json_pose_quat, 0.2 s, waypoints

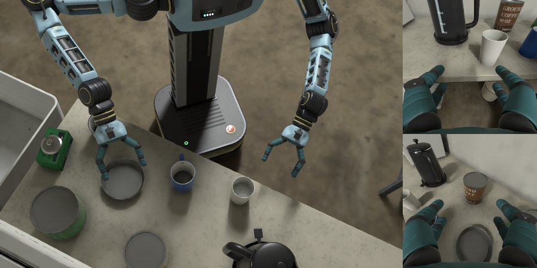R 477 -421 228, 85 6 -52, 8 -100 2, 91, tips 19 -53 131, 19 54 131, -19 54 131, -19 -53 131. L 573 46 78, 59 -67 -46, -75 -67 2, 88, tips 19 52 131, 19 -52 131, -19 -52 131, -19 52 131. Camera 878 -375 1354, -35 16 -92, 33 94 4
{"right": {"position": [0.477, -0.421, 0.228], "rotation": [0.012, -0.870, -0.037, -0.492], "gripper": 0.091, "thumb": [0.019, -0.053, 0.131], "index": [0.019, 0.054, 0.131], "middle": [-0.019, 0.054, 0.131], "ring": [-0.019, -0.053, 0.131]}, "left": {"position": [0.573, 0.046, 0.078], "rotation": [0.220, 0.781, -0.344, 0.473], "gripper": 0.088, "thumb": [0.019, 0.052, 0.131], "index": [0.019, -0.052, 0.131], "middle": [-0.019, -0.052, 0.131], "ring": [-0.019, 0.052, 0.131]}}

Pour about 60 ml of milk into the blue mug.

{"right": {"position": [0.506, -0.357, 0.214], "rotation": [0.052, -0.868, -0.104, -0.484], "gripper": 0.092}, "left": {"position": [0.584, 0.084, 0.079], "rotation": [0.167, 0.823, -0.293, 0.456], "index": [0.019, -0.053, 0.131]}}
